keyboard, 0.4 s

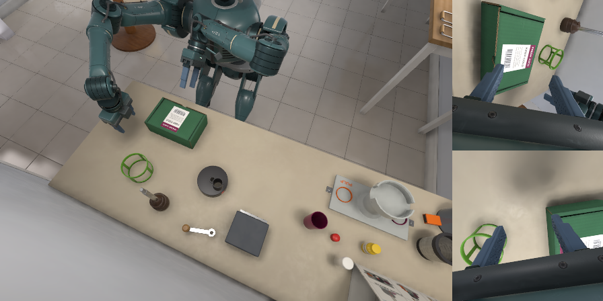R -364 674 423, -9 99 11, 34 -7 94, 70. L -139 634 566, -30 71 -64, -30 -71 -64, 70. Base. Camera 1612, 1 91 41, 100 -1 0

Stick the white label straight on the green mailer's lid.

esc
